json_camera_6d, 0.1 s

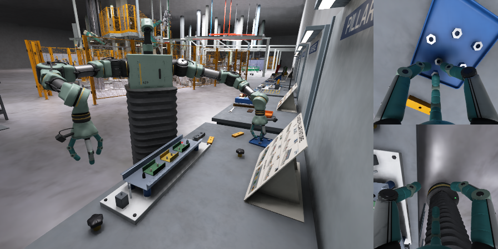R -386 126 714, 0 94 33, -62 -26 74, 69, tips 0 -42 147, 37 21 147, -37 21 146. L 477 80 1183, 9 95 30, 21 27 -94, 21, tips 0 19 147, 17 -9 147, -15 -9 146. Base. Camera 492, 1 -94 -33
{"right": {"position": [-0.386, 0.126, 0.714], "rotation": [-0.787, 0.203, -0.582, -0.616, -0.263, 0.742], "gripper": 0.069, "thumb": [0.000, -0.042, 0.147], "index": [0.037, 0.021, 0.147], "middle": [-0.037, 0.021, 0.146]}, "left": {"position": [0.477, 0.080, 1.183], "rotation": [0.974, -0.146, 0.172, 0.206, 0.272, -0.940], "gripper": 0.021, "thumb": [0.000, 0.019, 0.147], "index": [0.017, -0.009, 0.147], "middle": [-0.015, -0.009, 0.146]}, "base": [0.000, 0.000, 0.000]}

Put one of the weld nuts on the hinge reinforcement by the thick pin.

{"right": {"position": [-0.386, 0.126, 0.714], "rotation": [-0.787, 0.204, -0.582, -0.616, -0.263, 0.742], "gripper": 0.069, "thumb": [0.000, -0.043, 0.146], "index": [0.037, 0.021, 0.147], "middle": [-0.037, 0.022, 0.146]}, "left": {"position": [0.478, 0.083, 1.177], "rotation": [0.974, -0.147, 0.175, 0.209, 0.272, -0.939], "gripper": 0.022, "thumb": [0.000, 0.020, 0.147], "index": [0.016, -0.009, 0.147], "middle": [-0.017, -0.010, 0.147]}, "base": [0.000, 0.000, 0.000]}
